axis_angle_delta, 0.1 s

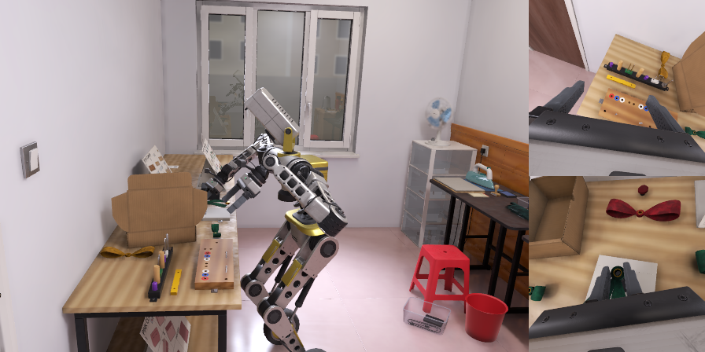R 337 -413 89, 72 6 -69, 9 -100 0, 23. L 420 317 315, 73 -10 -68, -14 -99 -1, 110. Base. Camera 845 1661 800, -37 -89 -26, -93 38 3

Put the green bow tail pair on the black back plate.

right position: -0.1 0.0 -0.4; rotation: 0.24 -0.13 0.96 0.7; gripper: 0.0
left position: 0.0 0.0 0.0
base: 0.0 0.0 0.0
